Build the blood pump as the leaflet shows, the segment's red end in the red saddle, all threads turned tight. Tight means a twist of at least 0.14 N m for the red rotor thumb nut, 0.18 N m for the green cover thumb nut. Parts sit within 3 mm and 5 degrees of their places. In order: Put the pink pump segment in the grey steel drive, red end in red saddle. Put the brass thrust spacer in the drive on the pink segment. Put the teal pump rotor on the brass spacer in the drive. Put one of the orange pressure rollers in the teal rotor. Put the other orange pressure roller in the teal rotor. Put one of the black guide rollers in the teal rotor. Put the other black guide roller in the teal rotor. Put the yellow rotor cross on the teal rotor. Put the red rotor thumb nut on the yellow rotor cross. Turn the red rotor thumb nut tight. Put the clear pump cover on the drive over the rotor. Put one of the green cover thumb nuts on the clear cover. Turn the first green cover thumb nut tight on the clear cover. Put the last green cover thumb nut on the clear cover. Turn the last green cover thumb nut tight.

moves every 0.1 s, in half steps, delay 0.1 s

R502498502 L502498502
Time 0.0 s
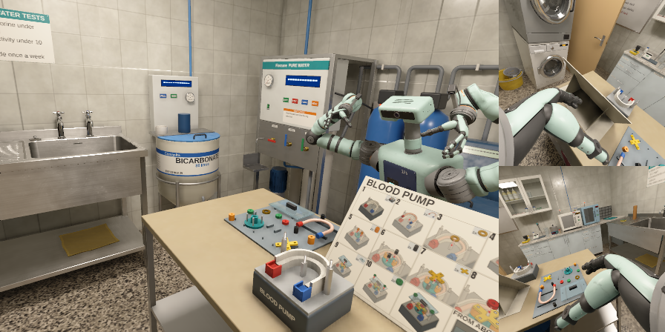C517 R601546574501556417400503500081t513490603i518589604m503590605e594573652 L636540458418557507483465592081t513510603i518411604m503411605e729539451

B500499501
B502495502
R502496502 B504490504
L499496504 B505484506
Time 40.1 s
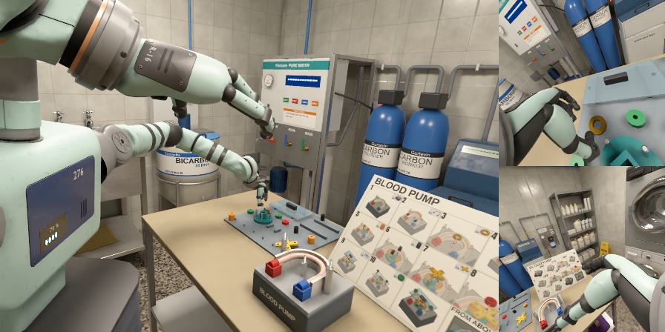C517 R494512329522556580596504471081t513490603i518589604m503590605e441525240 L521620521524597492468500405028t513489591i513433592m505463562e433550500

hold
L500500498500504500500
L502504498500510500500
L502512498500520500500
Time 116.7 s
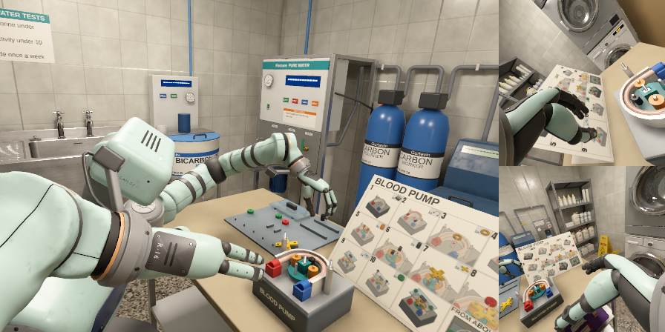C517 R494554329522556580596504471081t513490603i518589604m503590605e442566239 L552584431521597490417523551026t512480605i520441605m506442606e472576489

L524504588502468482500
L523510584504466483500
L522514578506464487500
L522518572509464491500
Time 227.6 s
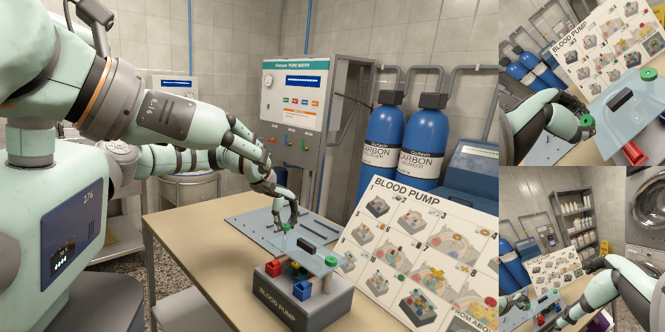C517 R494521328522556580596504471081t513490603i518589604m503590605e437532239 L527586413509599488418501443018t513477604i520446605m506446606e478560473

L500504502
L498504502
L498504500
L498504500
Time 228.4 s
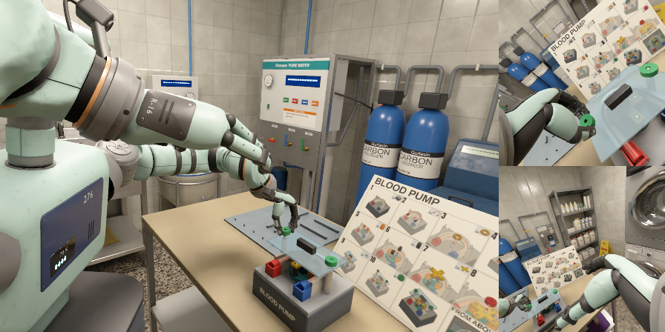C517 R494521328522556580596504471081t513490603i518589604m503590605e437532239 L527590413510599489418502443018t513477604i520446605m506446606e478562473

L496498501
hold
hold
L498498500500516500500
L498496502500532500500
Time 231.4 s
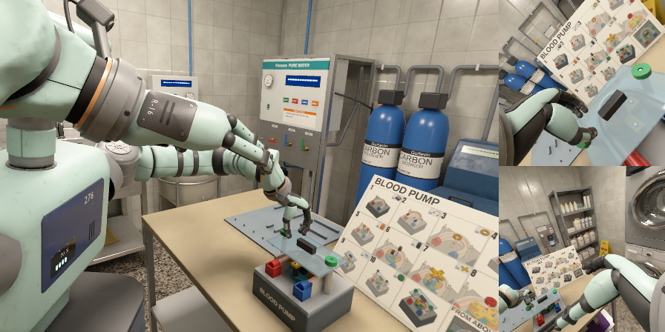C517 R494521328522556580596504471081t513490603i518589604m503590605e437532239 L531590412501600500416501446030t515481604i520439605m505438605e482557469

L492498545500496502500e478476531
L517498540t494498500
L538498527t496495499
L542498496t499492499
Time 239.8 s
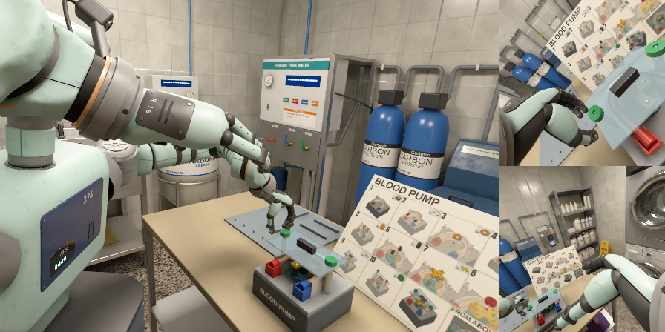C517 R493521329522556580596503471081t513490603i518589604m503590605e438532239 L523590415500600500418500443032t513483604i520438605m505439605e480549470

L540498468e526520464
L532496510e500524502
L500496548e476516535
L470496563
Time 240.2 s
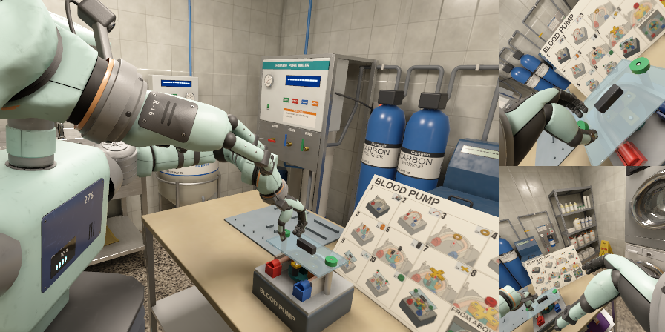C517 R494522328522556580596504471081t513490603i518589604m503590605e437532239 L531591412499600500418500443032t513483604i520439605m505438605e481552469

L456498534
L458498491t494495499
L494498452t498498500
L528498440t500499500
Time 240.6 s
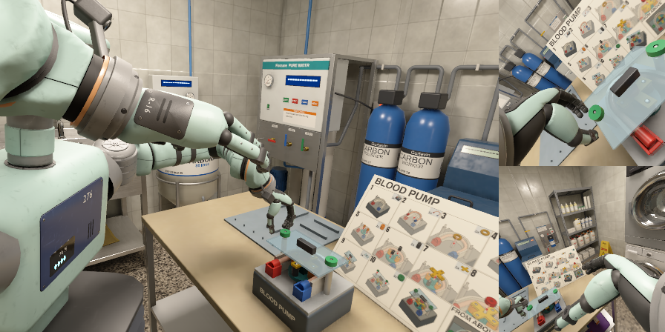C517 R493521329522556580596503471081t513490603i518589604m503590605e437532239 L523590415501600500418500443032t512483604i520438605m505438605e480549470

L531498464t501500500i501503500
L518496500
L499496522e492516513
L485498526
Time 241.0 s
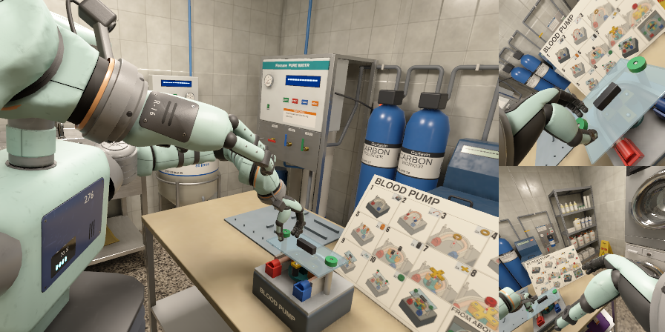C517 R494522328522556580596504471081t513490603i518589604m503590605e437532239 L529591410500600501418500443032t513483604i520438605m505438605e482551468

L486498518
hold
hold
Lt500498500i500503500m500503500
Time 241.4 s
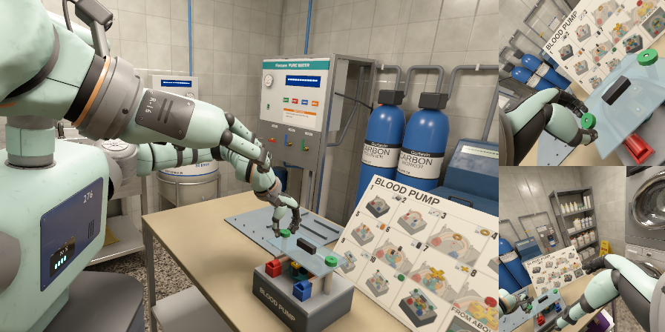C517 R494521329522556580596503471081t513490603i518589604m503590605e437532239 L527591413500600500418500443032t513483604i520439605m505438605e481551469

Lt500496500i500505500m500505500
Lt500496500i500505500m500505500
Lt500496500i500505500m500505500
Lt500496500i500505500m500505500
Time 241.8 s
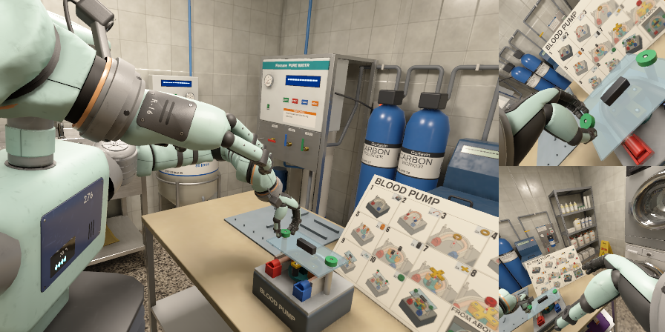C517 R494521328522556580596504471081t513490603i518589604m503590605e437532239 L527591413500600500418500443024t513479604i520443605m505443605e481551469

Lt500496500i500501500m500505500
Lt500501500m500503500
Lt501491498i499506498m500504498
Lt502481494i499511497m500508496
hold
L498496500500504500500t501481494i499511497m499508497
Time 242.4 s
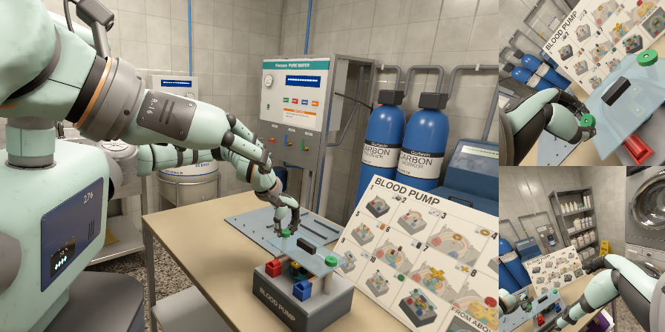C517 R494521328522556580596504471081t513490603i518589604m503590605e437532239 L527591413500600500418500443018t513477604i520446605m505447605e481551469

L498496498500532500500i498511497
L498498498500560500500
L498498500500572500500t502481493m500509496
L498498500500576500500t501479492i498512496m501510496
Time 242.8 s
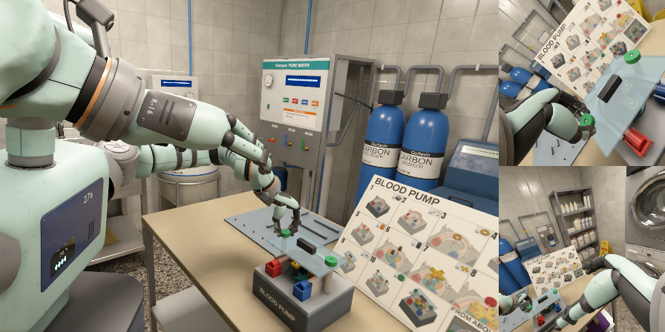C517 R494521328522556580596504471081t513490603i518589604m503590605e437532239 L527591413500600500405500470017t515476604i520446606m504447605e476560476

L498498500500576500500t499476491i498514495m501510495
L498498498500576500500t497476490i498515494m501510495e467546525
L497496496500576500500t495476490
L497496496500572498500t494476490
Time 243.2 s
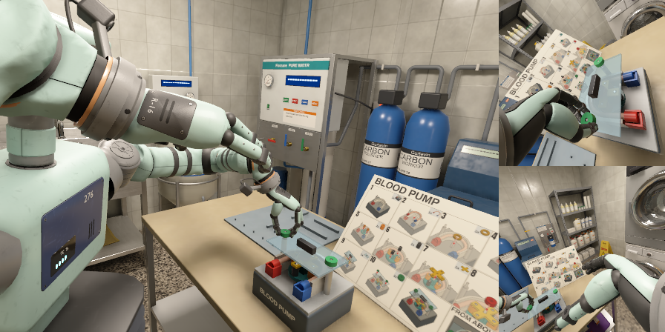C517 R494521329522556580596503471081t513490603i518589604m503590605e437532239 L527591414500600500402500520015t519475604i521446606m504449604e470568481

L496496497500546498500t492476490i497514495
L496496499
hold
Lt489476490m500509496
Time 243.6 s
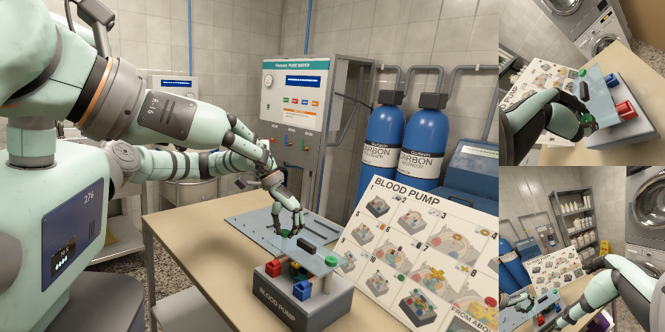C517 R494521328522556580596504471081t513490603i518589604m503590605e437532239 L528591413501600500414500551015t521475604i519446605m505449604e467572482

hold
hold
L496496501500516500500t488476490i499514495
L496496501500530500500
L496496501500532500500t487477490
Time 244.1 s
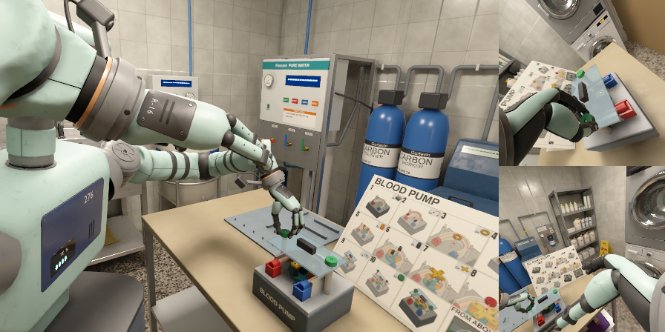C517 R494521328522556580596504471081t513490603i518589604m503590605e437532239 L527591413500600500420500560015t520474604i519446605m504448604e467572482

L496496501500530500500
L496496501500520500500t486477490
hold
hold
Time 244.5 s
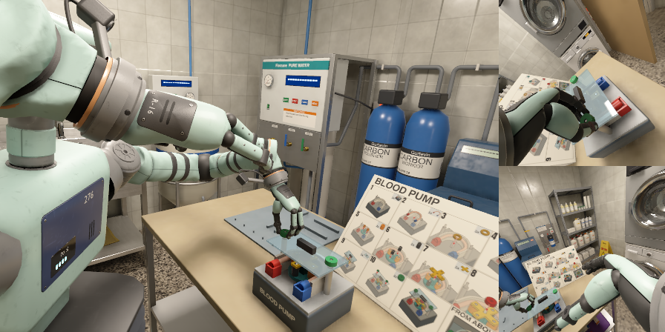C517 R494521328522556580596504471081t513490603i518589604m503590605e437532239 L527591413500600500429500570015t520474604i519446605m504448604e467573482

Lt491481493i499511497m501508497
Lt496494498i500504499m500503499
Lt500501500i500499500m500499500
Lt499502500i500499500m500499500
Lt499502500i500499500m500498500
Lt499502500i500498500m500498500
Lt498506500i500495499m500494499
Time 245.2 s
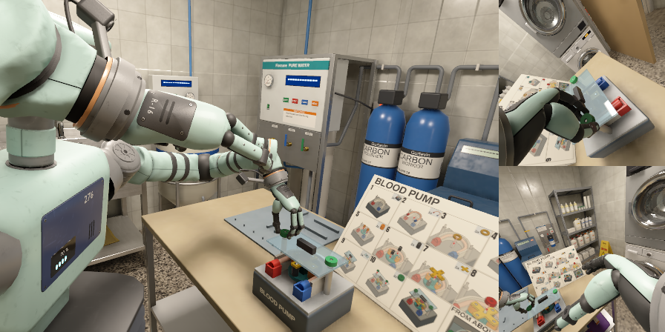C517 R494521328522556580596504471081t513490603i518589604m503590605e437532239 L527591413500600500429500570020t521477604i520443606m504446605e467573482

Lt495505501m501493500
Lt494504501i500498500
Lt494502501m501498501
L498494500
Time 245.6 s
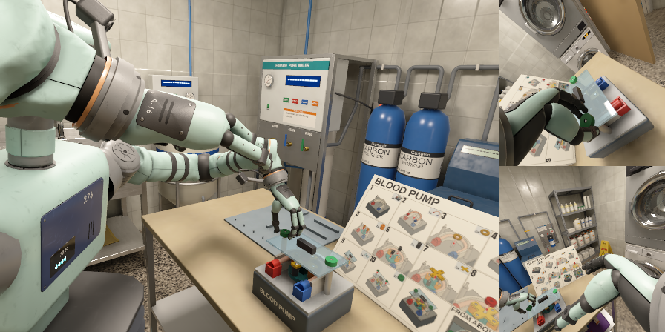C517 R494521328522556580596503471081t513490603i518589604m503590605e437532239 L527591413500600500429500571030t516482605i520439605m505439605e467573482

L498478500t498500500
L496460501t499502500i501498500m500498500
L488452504499496494500t499507500i501492500m500492500e501482504
L477450507498490488500t499513500i500487500m500487500
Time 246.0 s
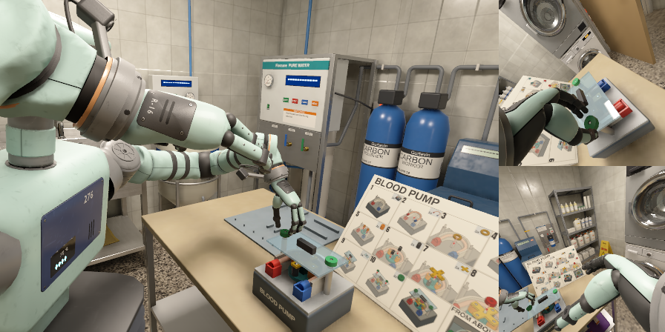C517 R494521328522556580596504471081t513490603i518589604m503590605e437532239 L527586413500600500429500571031t513483605i520439605m505439605e468570482

L465450513495484480500t500513500i500487500m500488500
L456448516493478475500
L452450517493478475500
L454452516495478474500i500499500
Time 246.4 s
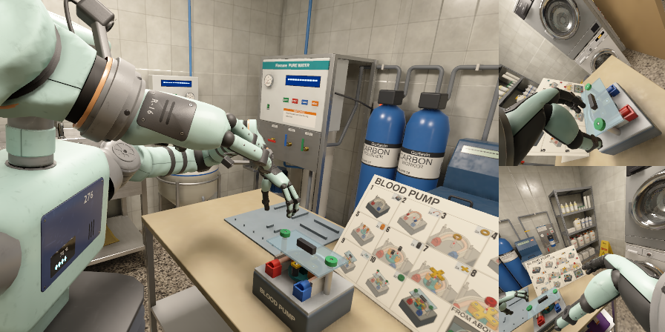C517 R494521328522556580596504471081t513490603i518589604m503590605e437532239 L520574416517598497421516559059t513496605i520425606m505425606e459564490

L461460513495482478500
L471468508496486484500e476488515
L481478507497490490500
L488486504497494494500
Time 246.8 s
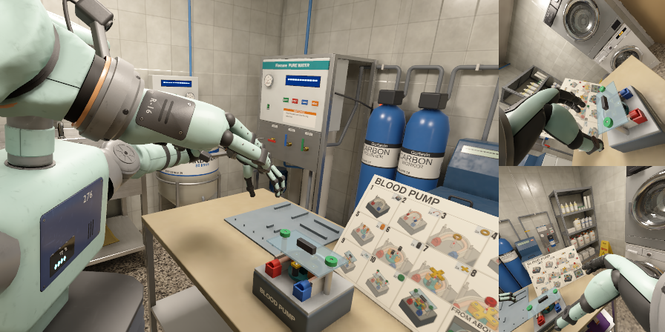C517 R494521328522556580596503471081t513490603i518589604m503590605e438532239 L513566418532595497418530548060t513497605i520424605m505425605e452560494

hold
hold
hold
hold
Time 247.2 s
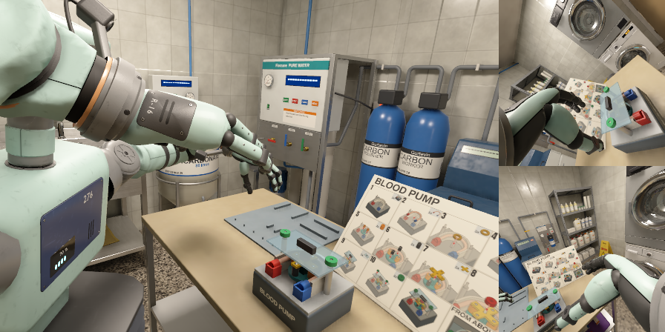C517 R494521328522556580596504471081t513490603i518589604m503590605e438532239 L512565419534594497417532546060t513497605i520424605m505425606e452560494

hold
hold
hold
hold
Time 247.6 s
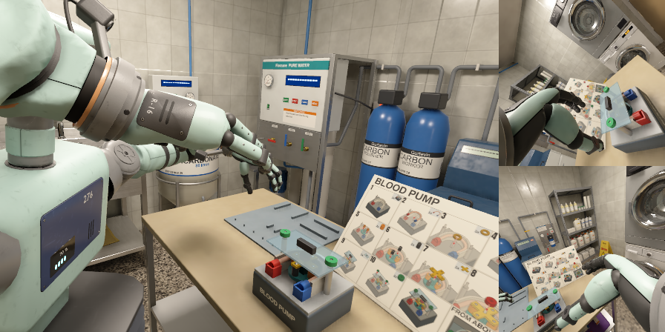C517 R494521328522556580596503471081t513490603i518589604m503590605e438532239 L512565419534594497417531547060t513497605i520424605m505425605e452560494

hold
hold
hold
hold
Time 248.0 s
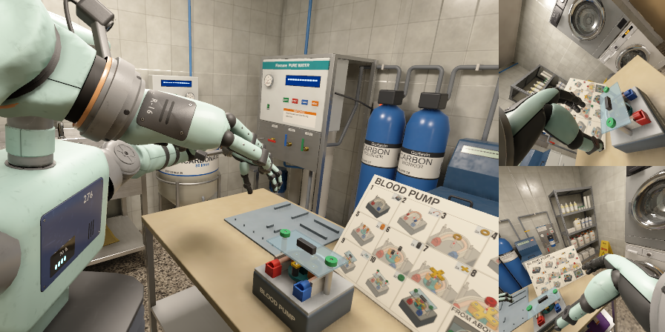C517 R494521328522556580596503471081t513490603i518589604m503590605e438532239 L512565419534594497417531547060t513497605i520424605m505425605e452560494

done
